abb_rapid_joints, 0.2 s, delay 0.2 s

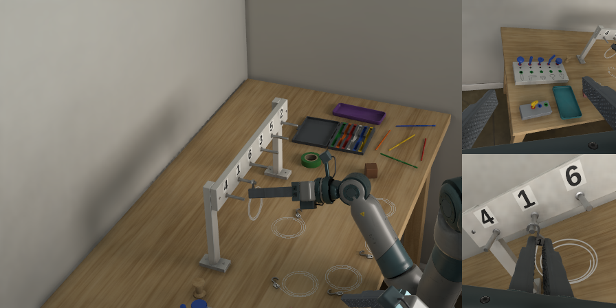R joints -2 12 70 129 -137 67 13, 390 -709 980, 83 -51 -21, -53 -64 -56, 11. L joints 76 31 -33 138 83 -89 -121, 475 25 1236, 39 -73 -57, -70 -63 33, 128. Torso joints 700. Camera 812 815 2155, -19 -81 -55, -96 26 -5
T_ROB_R: MoveAbsJ [-2.3,11.8,69.6,129.4,-137.1,67.1,13.4], vmax, fine, tool0;
T_ROB_R: g_MoveTo 10.6;
T_ROB_L: MoveAbsJ [75.6,31.4,-32.6,137.9,83.5,-88.8,-121.0], vmax, fine, tool0;
T_ROB_L: g_MoveTo 128.0;
Set_torso [700.4];

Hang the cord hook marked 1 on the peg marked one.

T_ROB_R: MoveAbsJ [-0.9,12.7,68.3,127.0,-138.3,66.2,12.9], vmax, fine, tool0;
T_ROB_R: g_MoveTo 0.2;
